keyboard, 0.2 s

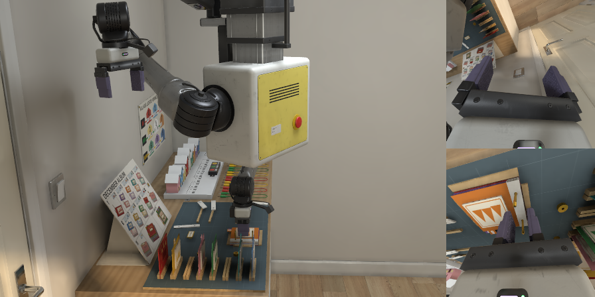R 49 790 1667, 0 100 -1, -12 -1 -99, 25. L -258 184 1221, 3 100 -1, -62 1 -78, 94. Base. Camera 855, -1 27 96, 100 3 0

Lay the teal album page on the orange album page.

R> r25 s9 k4 e8 l3 z5
